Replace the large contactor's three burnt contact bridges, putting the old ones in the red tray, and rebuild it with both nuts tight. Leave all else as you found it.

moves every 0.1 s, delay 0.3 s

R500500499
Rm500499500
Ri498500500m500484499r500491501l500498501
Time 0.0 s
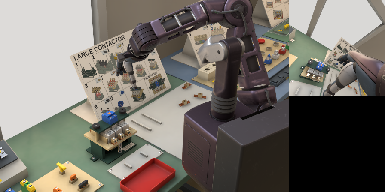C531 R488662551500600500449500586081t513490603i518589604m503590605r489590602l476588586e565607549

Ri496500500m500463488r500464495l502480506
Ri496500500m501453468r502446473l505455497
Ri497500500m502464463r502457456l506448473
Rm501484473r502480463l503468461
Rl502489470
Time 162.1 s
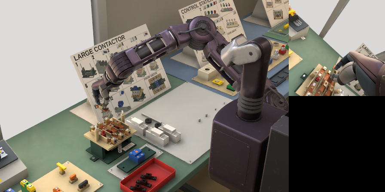C531 R466698560501600501427500568006t513527604i513552605m506538553r491536547l482535543e543635569

R501515499
hold
hold
hold
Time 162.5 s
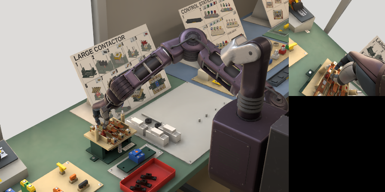C531 R465712559501600500426501568006t513527604i513552605m506538553r491536547l482535543e540643572

R500499499
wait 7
R501500499501499500500
R501500499502499501500e501503503
R501501499502499501500e501506505
R501503499e500508505
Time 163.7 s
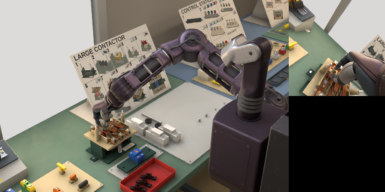C531 R465712559500600500426500568006t513527604i513552605m506538553r491536547l482535543e540644572

R501504499e499508504
R501504499
R501504499
R500505499
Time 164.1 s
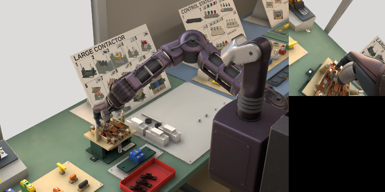C531 R466713560500600502425499567006t513527604i513552605m506538553r491536547l482535543e540646573

R500505499
R500504498
R501503498
hold
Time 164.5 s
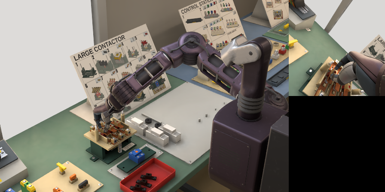C531 R466715560500600502425499567006t513527604i513552605m506538553r491536547l482535543e539648574

hold
hold
R500499499t501507498i501493498
Rt500499500i500499500
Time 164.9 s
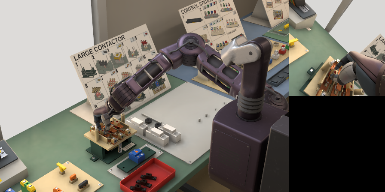C531 R466716559500600502425498567006t513527604i513552605m506538553r491536547l482535543e539648574

R500499499t500498500i500502500
Rt500496500i500504500
Rt500494500i500507500m500500502r500500501l500500501
Rt500494500m500500505r500500503l501498504
